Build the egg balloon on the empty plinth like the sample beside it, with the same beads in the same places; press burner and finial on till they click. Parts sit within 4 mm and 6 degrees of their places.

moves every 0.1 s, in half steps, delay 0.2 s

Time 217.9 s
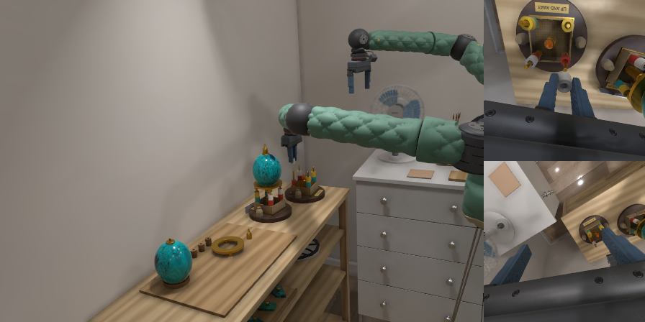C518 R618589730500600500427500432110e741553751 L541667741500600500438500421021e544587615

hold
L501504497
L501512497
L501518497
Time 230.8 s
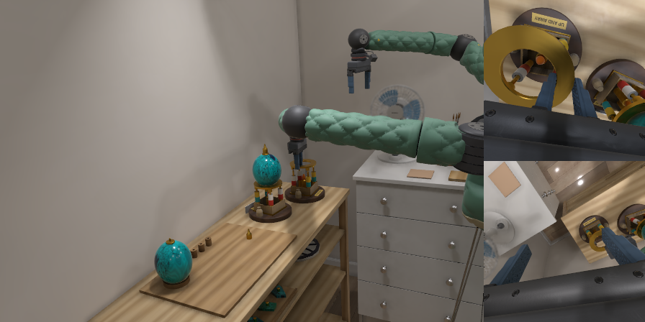C518 R618589730500600500427500432110e741554751 L547674734500600500451500413026e541589609

L501508497
L501508497
L501508497
L501508497
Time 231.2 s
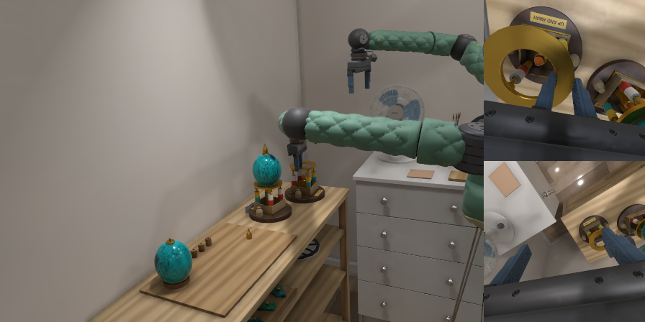C518 R618589730500600500427500432110e741554751 L547676734500600500451500413026e541590609

L500506496
L500502496
hold
hold
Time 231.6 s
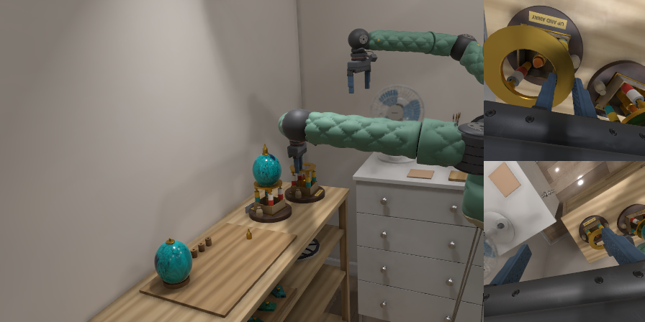C518 R618589730500600500427500432110e741554751 L547678734500600500451500413026e541592609

hold
hold
L500498496
L499498494
Le508510518
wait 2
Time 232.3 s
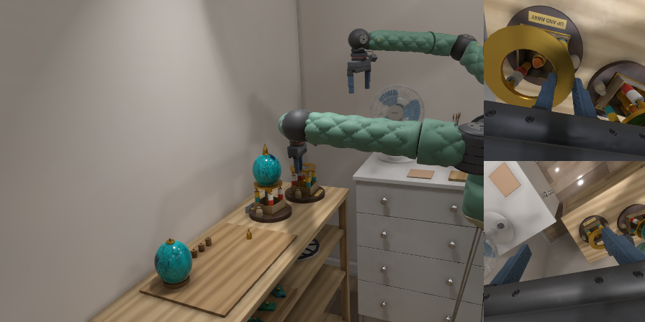C518 R618589730500600500427500432110e741553751 L547678733500600500451500413026e540591609

hold
L500498496500500500512
hold
hold
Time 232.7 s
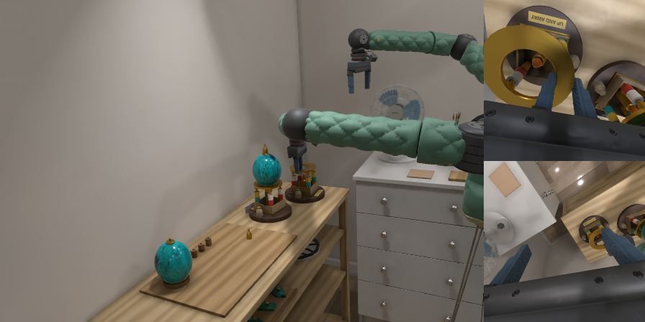C518 R618589730500600500427500432110e741553751 L547678733500600500451500413026e541591609

hold
L501498497
L501486497
L500470496
L496456477
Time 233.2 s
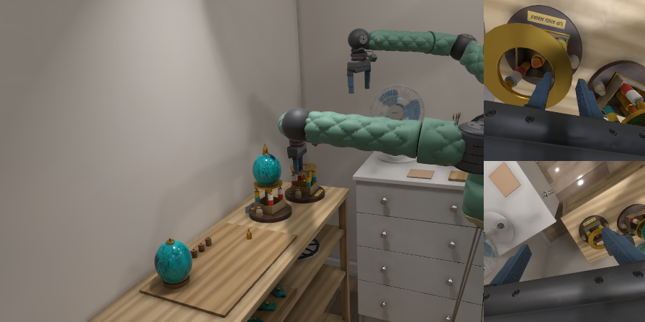C518 R618589730500600500427500432110e741553751 L547678733500600500451500413038e540591609

L491454450
L481454421e475480447
L474456404e471476427
L470458397
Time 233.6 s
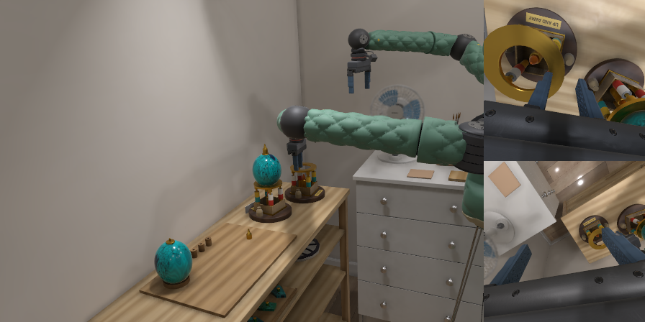C518 R618589730500600500427500432110e741553751 L545671727500600500451500413038e536585600

L465462396
L460466396e474494416
L455470395e477492414
L454470397
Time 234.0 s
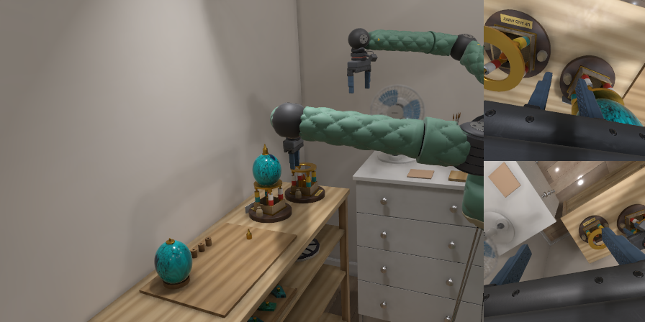C518 R618589729500600500427500432110e741554751 L539663707500600500451500413038e530581579

L452472397
L450476397e487504418
L446476399498498501500e491502422
L446478402e494504423
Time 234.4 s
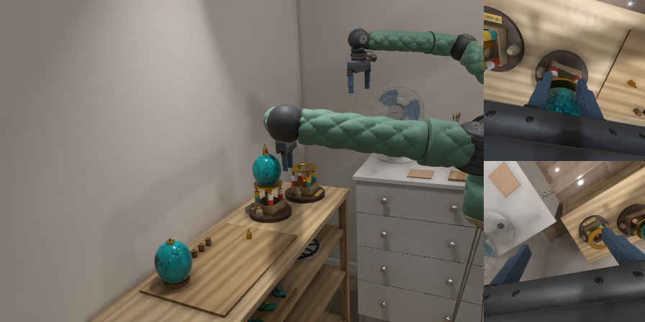C518 R617589729500600500427500432110e741554751 L529658686500600500451500413038e526579557

L442484404e495514425
L440484405e498512426
L440486408e501514431
L437486407e502514435
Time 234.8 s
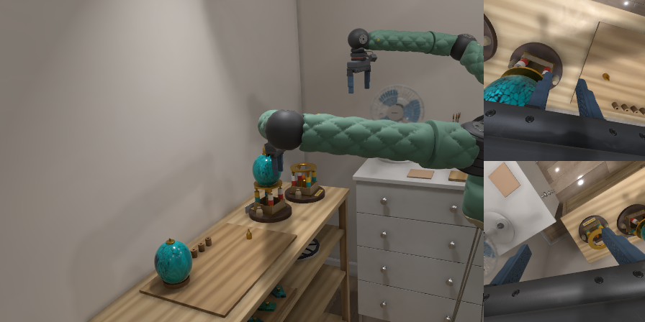C518 R617589729500600500427500432110e741554751 L517654666500600500452500412038e525579538

L435488408e503518436
L434490411e505516442
L432492410e507516446
L432494414e507514455
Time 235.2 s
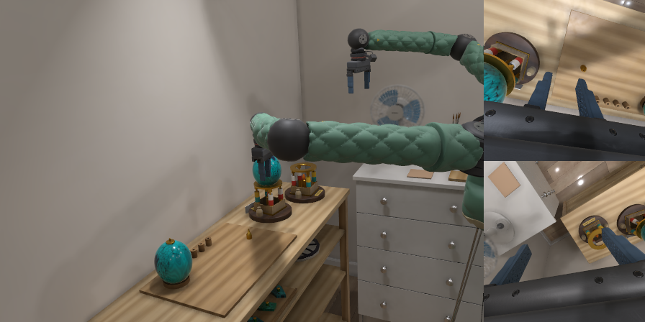C518 R617589729500600500427500432110e741553751 L501652644500600500452500412038e527582520

L427496415e508514457
L428498416
L425498414
L424500417
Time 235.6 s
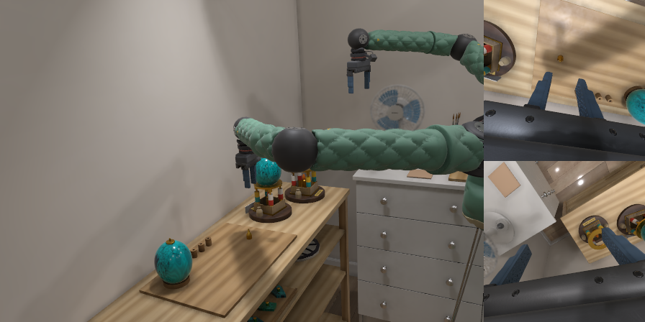C518 R617589729500600500427500432110e741554751 L488652629500600500452500412038e529585507

L424502421e504512482
L424504421e505508484
L422504422e501510493
L420506421e499510498
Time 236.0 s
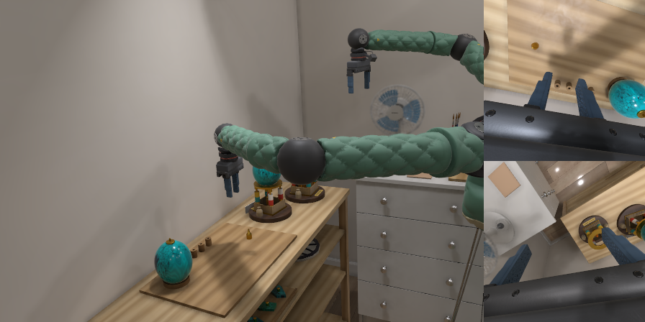C518 R617589729500600500427500432110e741554751 L472653612500600500452500412038e531588499

L419508424500498500500e497510504
L420510426e493508513
L418512427e492508518
L417514429e490506526
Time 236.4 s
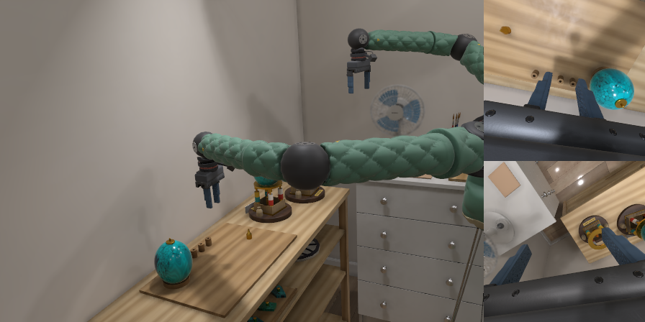C518 R617589729500600500427500432110e741554751 L455655596501600500453500412038e532590495

L414518429
L417518434
L418520436
L430520448
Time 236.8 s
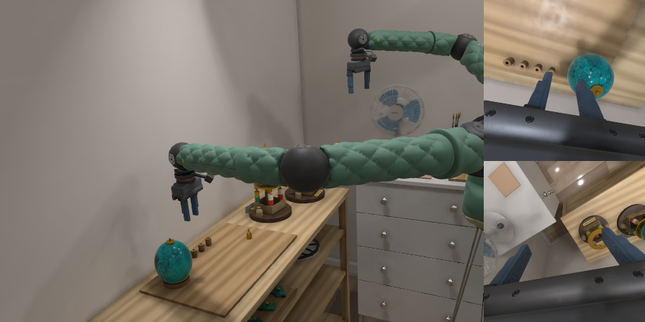C518 R617589729500600500427500432110e741554751 L437659582501600500453500412038e531592497

L449518462e484508550
L471512477
hold
hold
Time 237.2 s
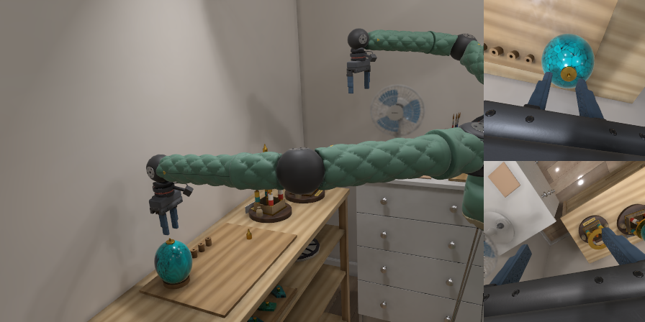C518 R617589729500600500427500432110e741554751 L423665571501600500453500412038e530594502

hold
hold
hold
L503496501
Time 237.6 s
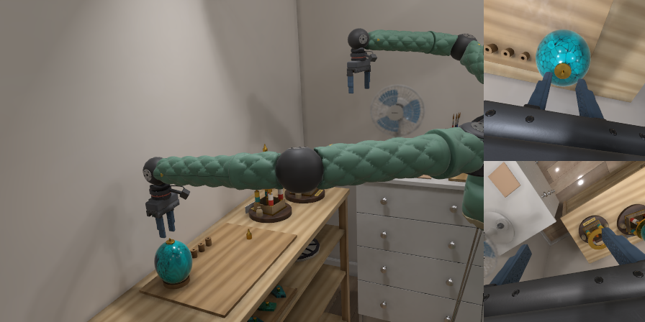C518 R617589729500600500427500432110e741554751 L423665571500600500453500412038e529594502

L504496503
L506494503
hold
hold
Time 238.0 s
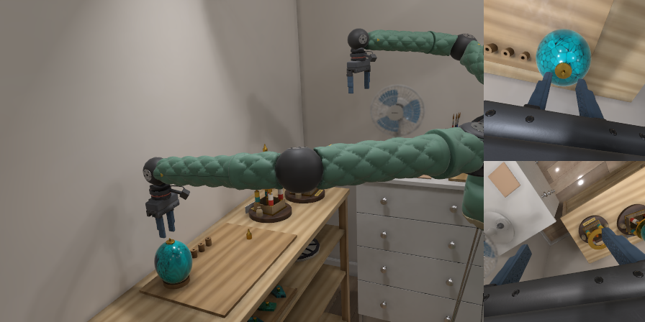C518 R617589729500600500427500432110e741554751 L423665572500600500453500412038e529594502

hold
L506508499500500500486
L506520499
L506520499
L504512500
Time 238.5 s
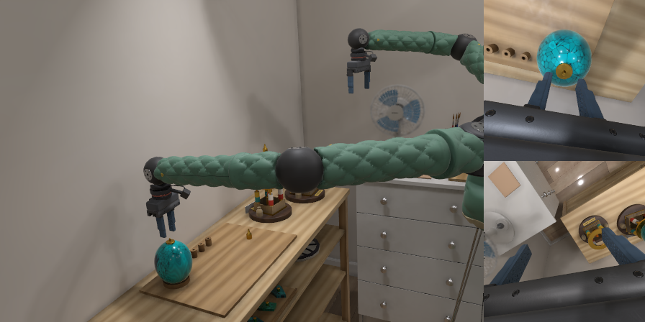C518 R617589729500600500427500432110e741554751 L423667572500600500453500412029e529595502

L504510500
L503512498
L504506500
hold
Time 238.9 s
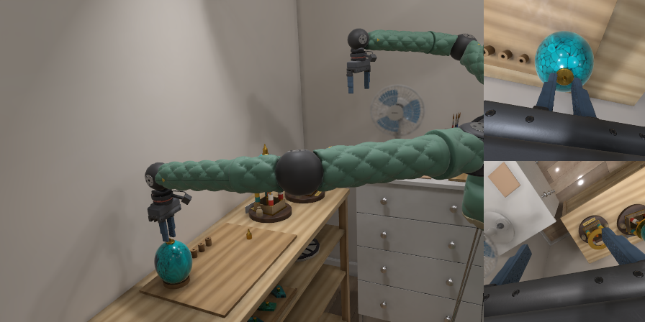C518 R617589729500600500427500432110e741554751 L423670572500600500453500412024e529596502

hold
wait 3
L503494498
hold
hold
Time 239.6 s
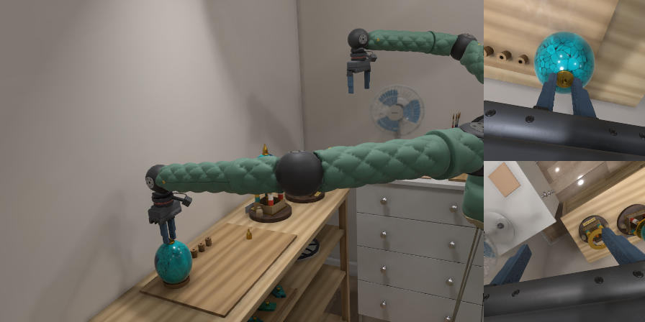C518 R617589729500600500427500432110e741554751 L423671571500600500453500412024e529596502

L504494500
hold
L503494498501500502476
hold
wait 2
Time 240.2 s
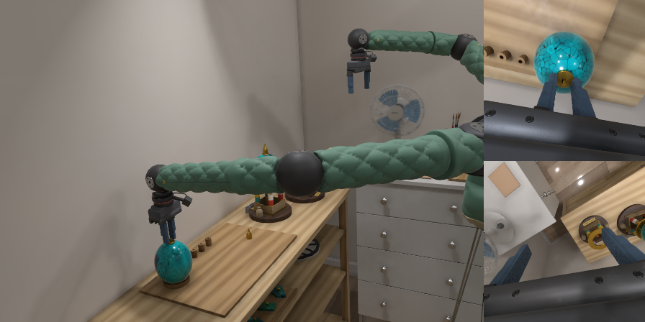C518 R617589729500600500427500432110e741554751 L423671571500600500453500412005e530596501

L504492500
L504478500
L510462501
L531452510e500482504
L557452516e503484489
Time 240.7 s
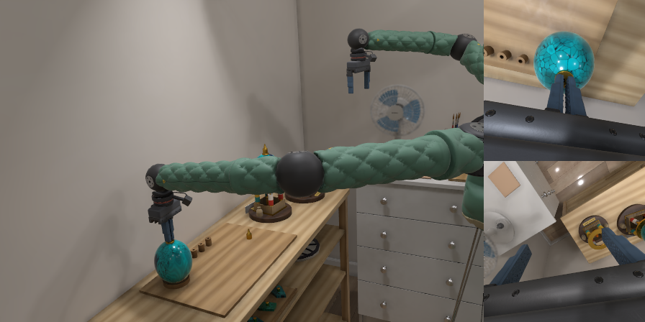C518 R617589729500600500427500432110e741554751 L424668571500600500453500412005e530595501

L583446525
L598448532
L603450541
L603452546
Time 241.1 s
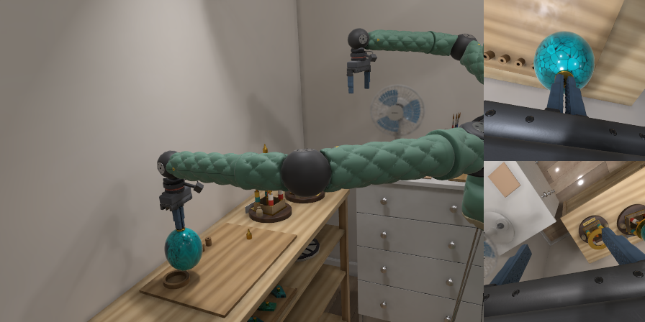C518 R617588729500600500427500432110e741554751 L441658577499600500453500412005e534593491

L602452548e503488494
L603454550
L604454555
L600456556
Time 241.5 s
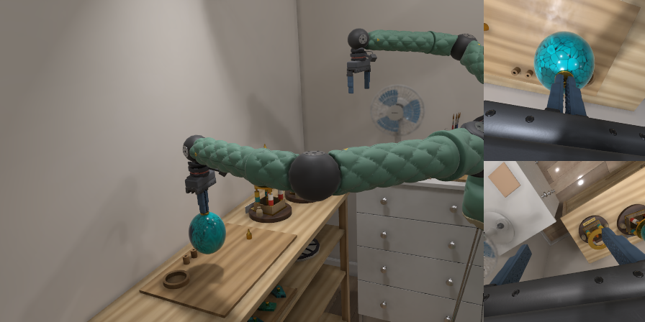C518 R617589729500600500427500432110e741554751 L458651586499600500453500412005e537592484

L598458560e490484524
L597458563e489478529
L596460566e485478538
L596460570e484478541
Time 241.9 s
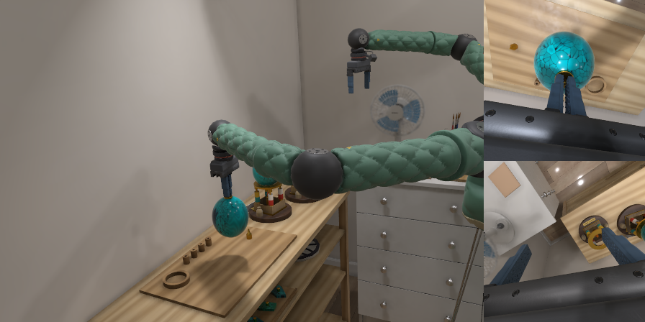C518 R617589729500600500427500432110e741554751 L478643598499600500453500412005e537590484

L594460574e482474549
L589464574e480476555
L587466578e479470565
L584468577e479468569
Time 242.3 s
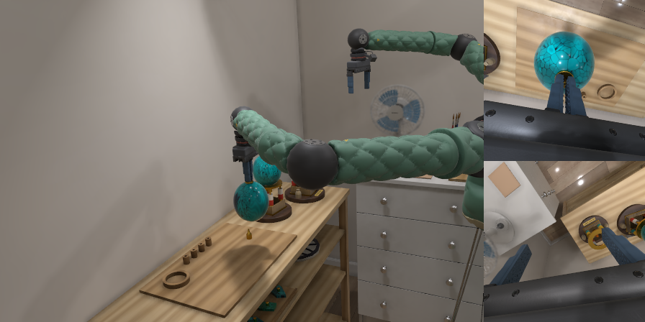C518 R617589729500600500427500432110e741554751 L498635614499600500453500412005e535586491

L582466582500498500500e478468576
L582468585e479466585
L576472588e480464591
L576472591e482462599
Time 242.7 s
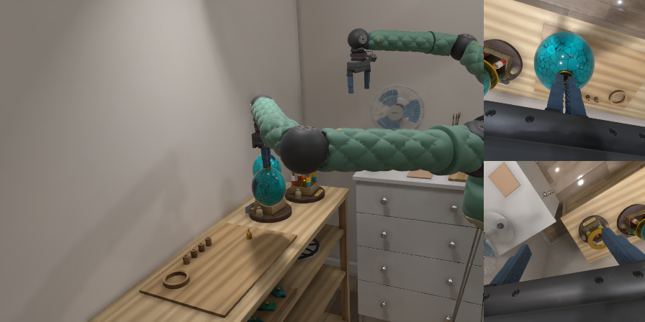C518 R617589729500600500427500432110e741554751 L515630631500600500454500411005e531579503

L572474593e484466603
L569476595e487470608
L566478598e490472613
L563480600e494472618
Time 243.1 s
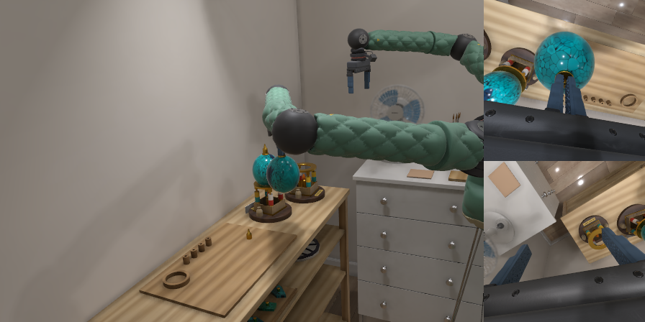C518 R617589729500600500427500432110e741554751 L528626651500600500454500411005e529572521

L558480600e499474617
L555482602e504476622
L550484607e507480627
L548488606e511486627
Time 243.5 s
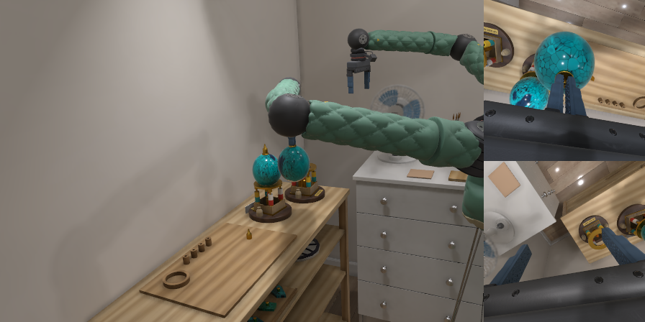C518 R617589729500600500427500432110e740554751 L538624669500600500454500411005e529565543

L544490608e515492626
L541494610e521496632
L534494611e525500631
L531498609e528508629
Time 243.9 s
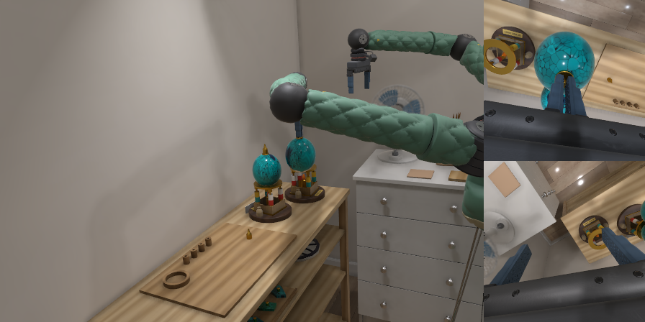C518 R617589729500600500427500432110e740554751 L547623692500600500454500411005e532562566

L527502613e534514630
L522506614e540516629
L516508610e543520627
L512514612e549530629
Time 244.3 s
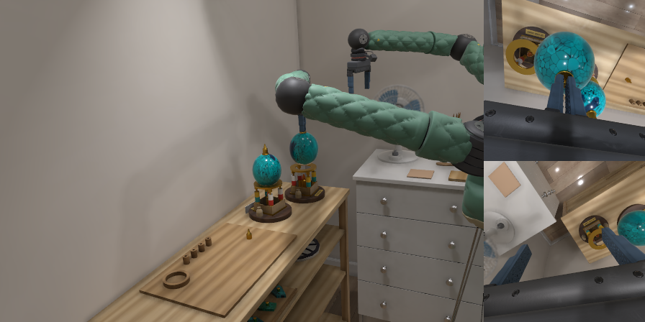C518 R617589730500600500427500432110e741553751 L552624715500600500454500411005e538562589

L506522606e550538623
L504532601e552546618
L498534574e543544593
L497534543e529542564
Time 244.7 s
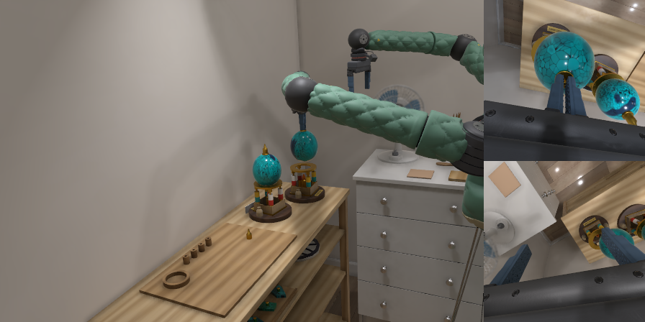C518 R618589730500600500427500432110e741553751 L554630741500600500454500411005e547567611

L494520515
hold
hold
L500494496
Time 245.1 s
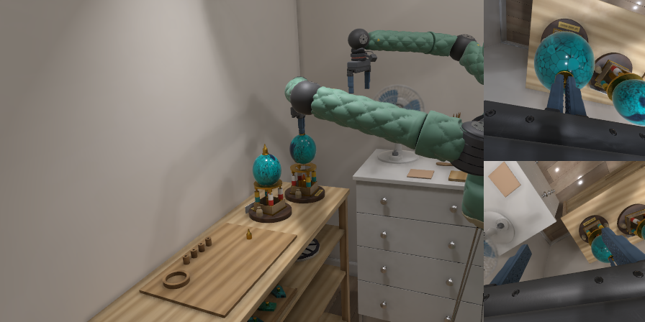C518 R617589729500600500427500432110e740553751 L554634745500600500454500411005e550570617

hold
hold
L498498497
L496498493
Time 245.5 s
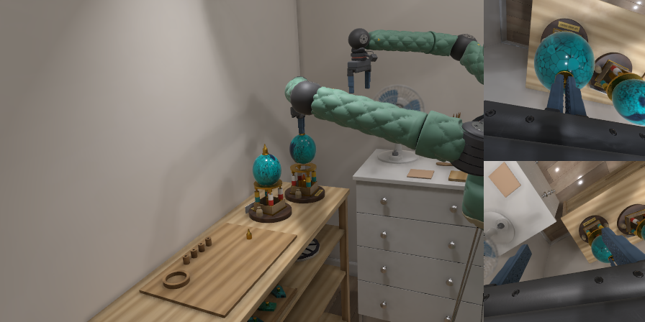C518 R618589730500600500427500432110e741554751 L554634745500600500453500411005e550570617

hold
hold
L501494497
hold
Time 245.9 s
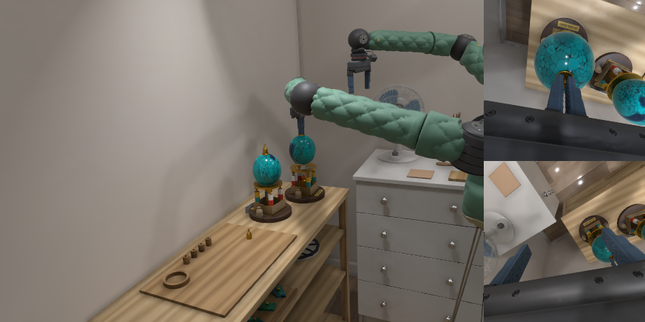C518 R617589729500600500427500432110e741553751 L553635744500600500453500411005e549570616

L501496497
L501502497
L500508496
L500512496
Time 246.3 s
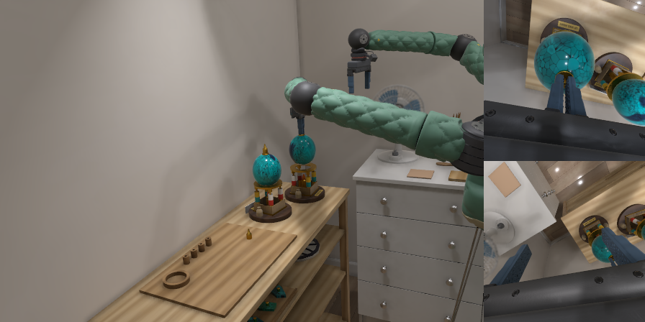C518 R618589730500600500427500432110e741553751 L553636745500600500454500411005e549571617

L500514496
L501512497
L501510497
L501508497
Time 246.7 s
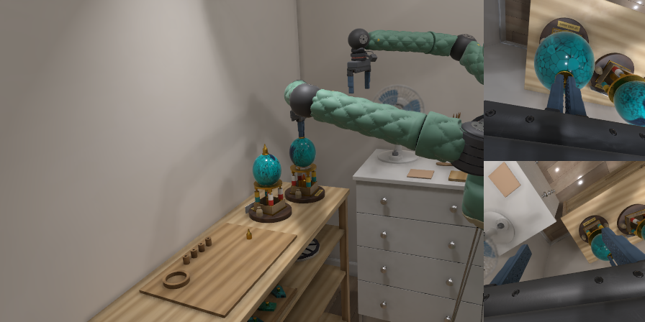C518 R618589730500600500427500432110e741553751 L553639745500600500453500411005e549573617

L500508496
hold
hold
hold
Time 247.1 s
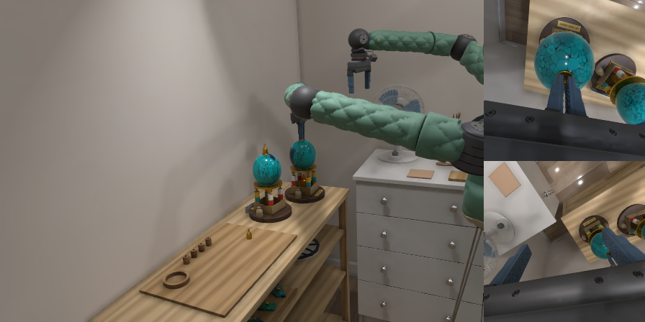C518 R618589730500600500427500432110e741553751 L553641745499600500453500411005e549574617

hold
hold
L502496495
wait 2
L500496496500498500529
L500498496
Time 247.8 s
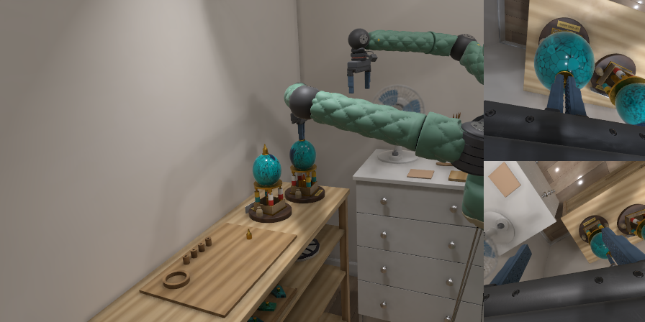C518 R618589730500600500427500432110e741553751 L553641744499600500454500411005e549574617

hold
hold
hold
L500482496e512504521
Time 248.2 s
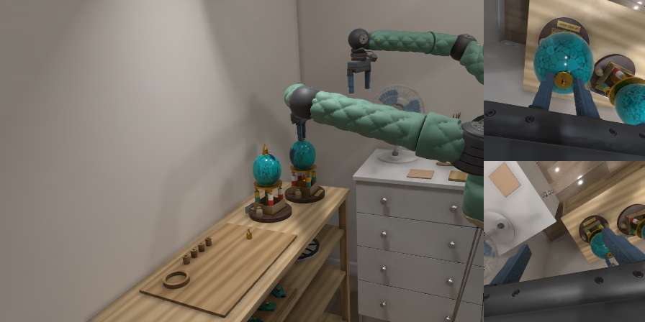C518 R618589730500600500427500432110e741553751 L553641744499600500454500411034e549574617

L499462494e512494514
L493450472e499488494
L484458438e479490462
L472474408e462494432
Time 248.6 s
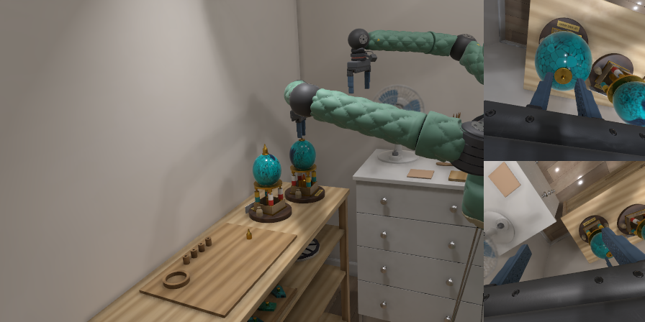C518 R618589730500600500427500432110e741553751 L553636743499600500454499411034e548570615

L465494391e455504420
L461510389e456512417
L459522393e459518418
L459528397e462524420
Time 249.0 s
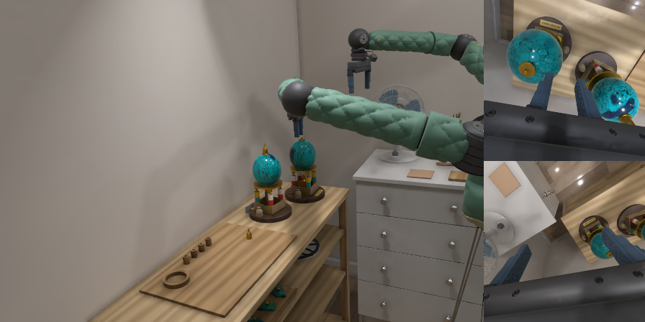C518 R617589729500600500427500432110e740553751 L546634723499600500454500411034e539568595

L457532398e465528421
L456534401e470528421
L453538403e474530428
L450542402e475536427
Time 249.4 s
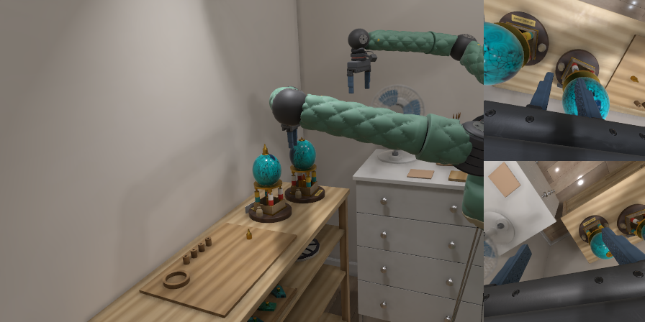C518 R617589730500600500427500432110e741554751 L537641702499600500454500411034e531571575

L447544406e479536429
L448546410e483536432
L445550414e486536437
L444552417e488536442
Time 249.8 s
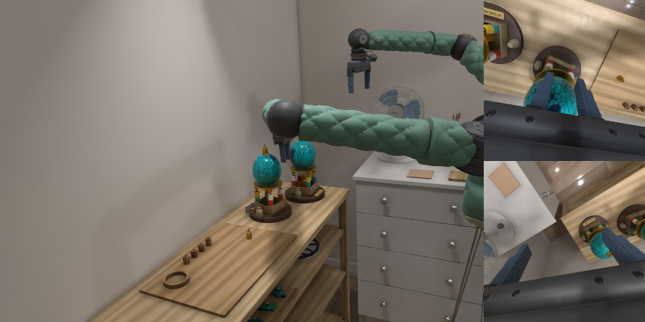C518 R617589729500600500427500432110e741553751 L527651683499600500454500411034e526576557

L445552418e491536443
L443554422e492540449
L442558425e495536457
L439562427e495540459
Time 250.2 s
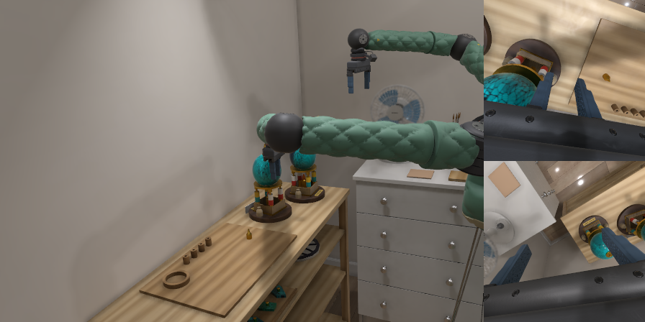C518 R617589729500600500427500432110e741554751 L514662666500600500454500411034e524583541

L439562431500500500500e497540465
L437566432e497538474
L438566438e498534480
L437568441e498536488
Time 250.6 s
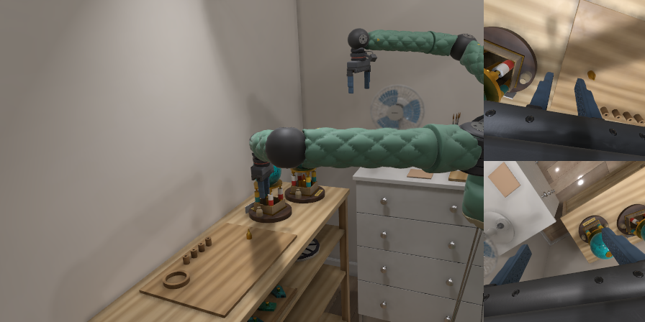C518 R617589729500600500427500432110e741554751 L501676652500600500454500411034e524589530

L440570446e498538492
L449562457e497532504
L460552470
L478528485
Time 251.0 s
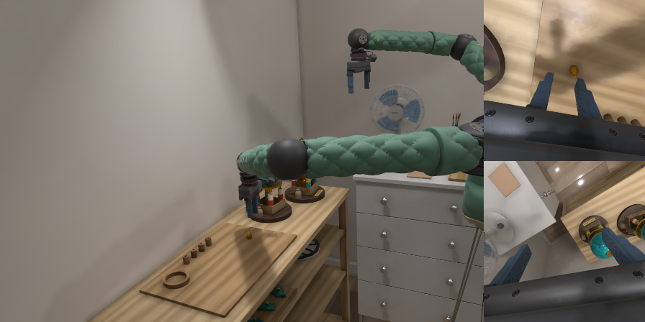C518 R617589729500600500427500432110e741554751 L487692640500600500454500411034e524596525

L494508494
L501500497
hold
hold
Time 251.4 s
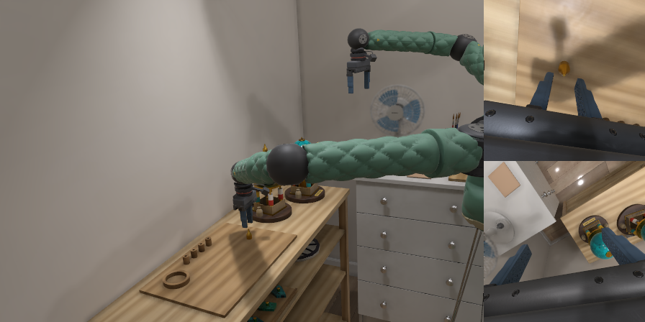C518 R617589729500600500427500432110e741554751 L485695639500600500454500411034e524597524

hold
L503496501
L505494504
hold
hold
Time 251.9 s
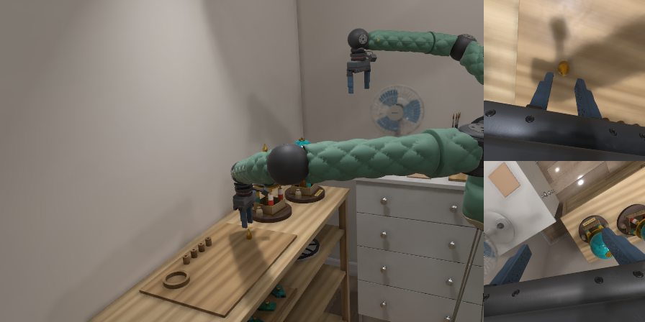C518 R617589729500600500427500432110e741554751 L485695639500600500454500411034e524598525

hold
hold
L503508498
L503522496
L503534496
